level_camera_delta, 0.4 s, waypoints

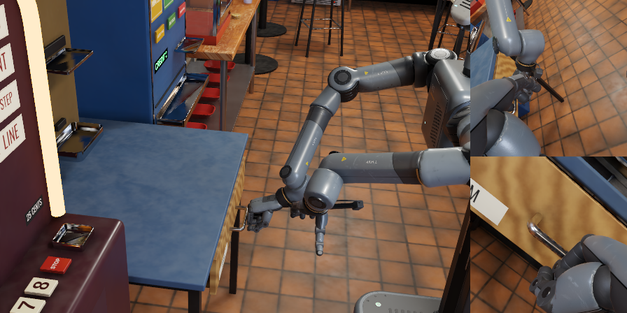R 98 1078 1477, -20 98 2, -97 -20 12, 0, tips 38 63 102, 25 42 65, 6 41 64, -13 37 59. L 228 874 1172, -1 100 -6, 7 -6 -100, 96, tips 17 36 107, 32 -130 106, 6 -131 108, -21 -131 104. Base. Camera 1705, 2 48 88, 100 -3 0

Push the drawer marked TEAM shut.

R492497501500500500500t500502499i500500500m500502503r500500501 L499500500500500500500t500501499i500500500m500500500r500500500 B500500500
